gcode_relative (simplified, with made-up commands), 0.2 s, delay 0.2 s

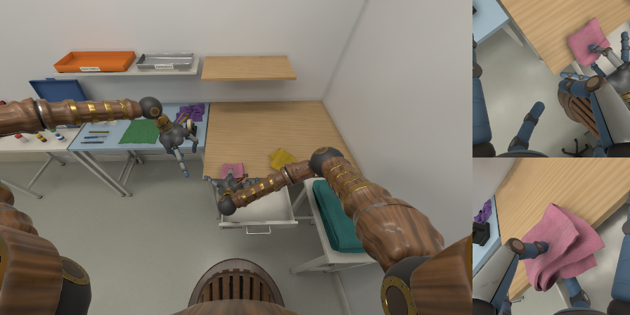R 632 29 804, 83 -3 -56, -56 2 -83, 22, tips 0 -21 179, 146 0 158, 0 21 180, -143 0 161. L 662 244 989, 5 -26 -97, 20 -94 26, 44, tips 0 32 179, 146 0 158, 0 -32 179, -146 0 157. Base. Head 0 52. Camera 113 2 1659, 61 0 -79, 0 -100 0

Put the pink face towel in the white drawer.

T1 G91 G1 X-0.5 Y0.0 Z-0.1 A0.0 B0.0 C0.0 S1.6
T1 M100 (thumb) 0.0 2.8 0.9
T1 M100 (middle) 0.0 4.3 0.2
T2 G91 G1 X0.0 Y0.0 Z0.0 A0.0 B0.0 C0.0 S43.9
